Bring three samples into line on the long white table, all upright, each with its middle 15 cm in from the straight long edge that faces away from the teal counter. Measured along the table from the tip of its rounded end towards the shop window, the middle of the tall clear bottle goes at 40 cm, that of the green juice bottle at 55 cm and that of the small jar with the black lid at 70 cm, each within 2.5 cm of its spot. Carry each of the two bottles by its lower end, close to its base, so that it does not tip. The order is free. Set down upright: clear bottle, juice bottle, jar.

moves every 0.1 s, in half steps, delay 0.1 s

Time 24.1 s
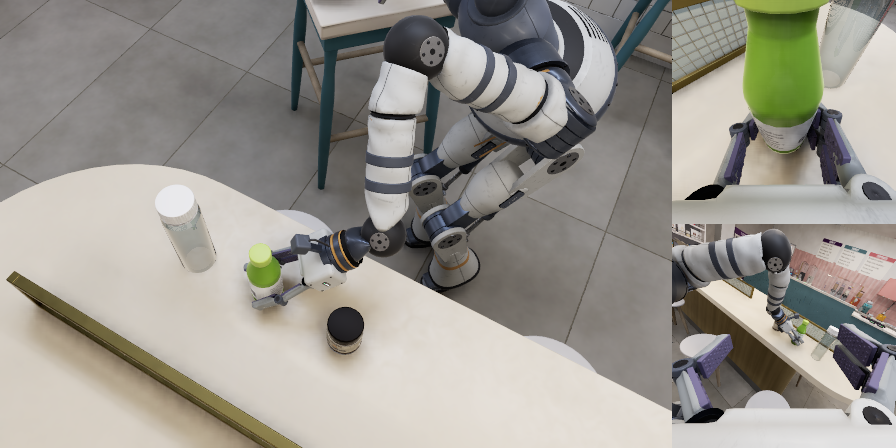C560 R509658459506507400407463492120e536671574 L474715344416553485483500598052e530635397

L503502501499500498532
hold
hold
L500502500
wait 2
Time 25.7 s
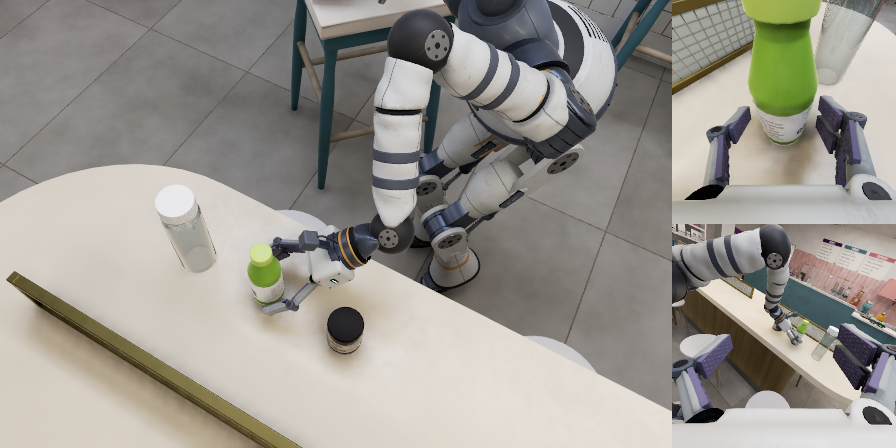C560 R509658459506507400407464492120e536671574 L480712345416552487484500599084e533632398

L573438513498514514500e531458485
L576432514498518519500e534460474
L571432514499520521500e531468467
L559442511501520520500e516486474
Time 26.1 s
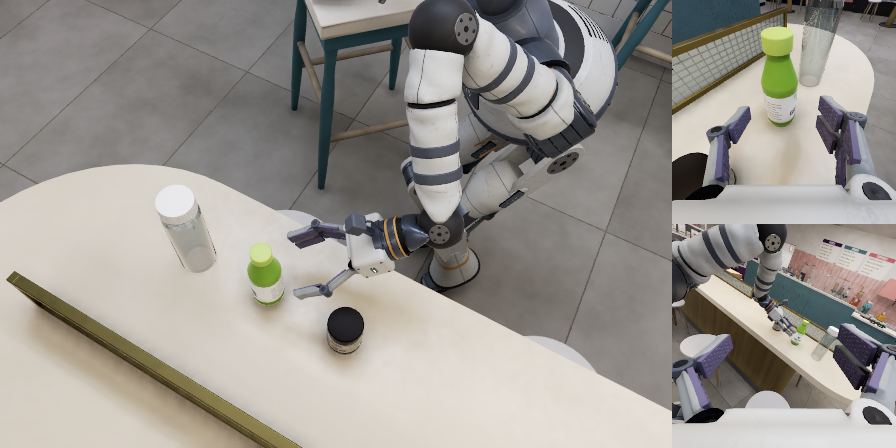C560 R509659459506507400407464492120e536671574 L495699348409542495495500600084e539624394

L540454509501516515500e508494480
L525472506500512509500e506496484
L512482503501506506500e502498490
L507490501502504504500e496506497
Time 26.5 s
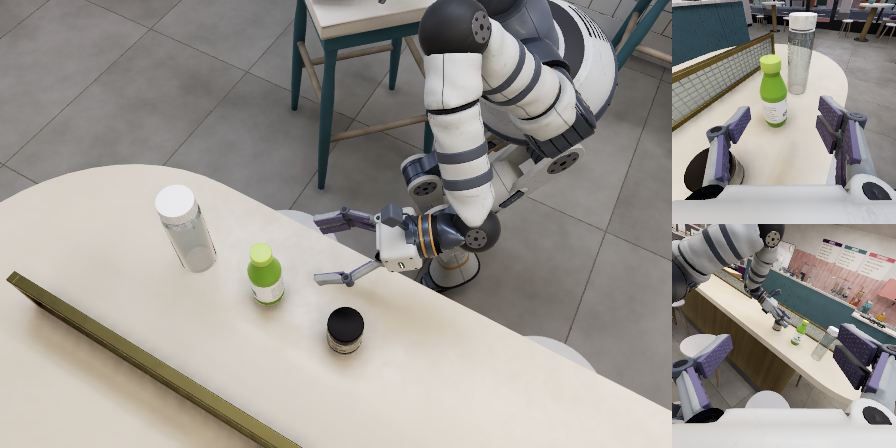C560 R509658459506507400407464492120e536670574 L501692349406535502502500600084e540623392

Le494506501
hold
hold
hold
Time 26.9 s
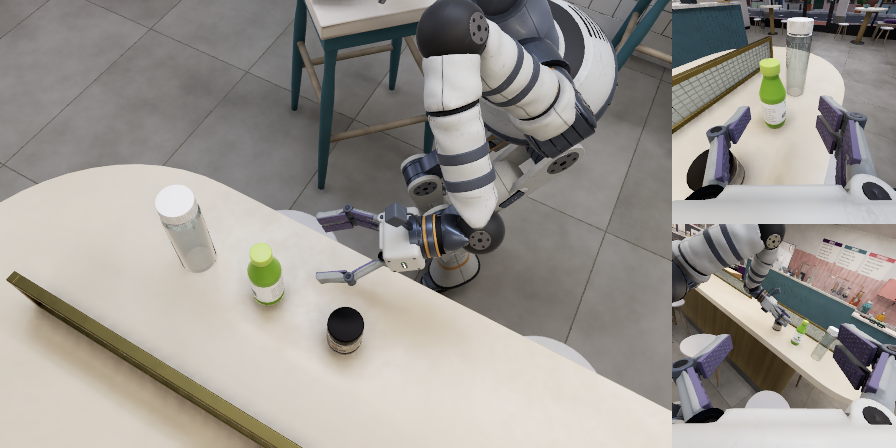C560 R509658459506507400407464492120e536670574 L501691349406534503503500600084e540623392

hold
hold
hold
hold
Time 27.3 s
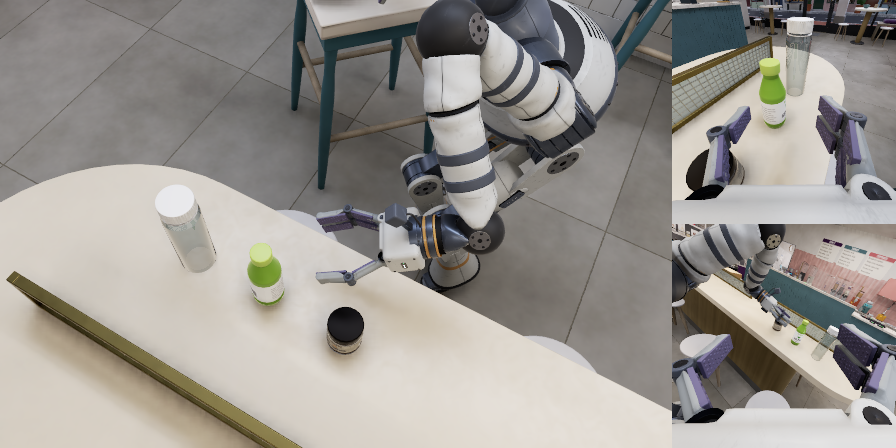C560 R509658459506507400407464492120e536670574 L501691349406534503503500600084e540623392

hold
hold
hold
hold
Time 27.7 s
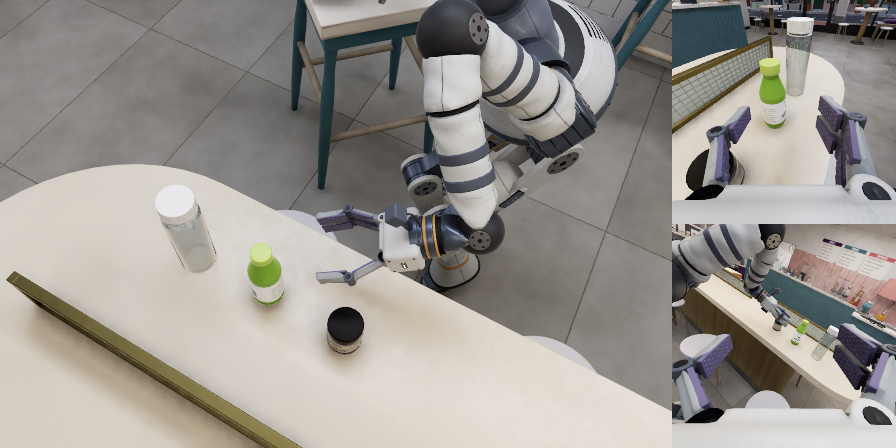C560 R509658459506507400407464492120e536670574 L501691349406534503503500600084e540623392

done
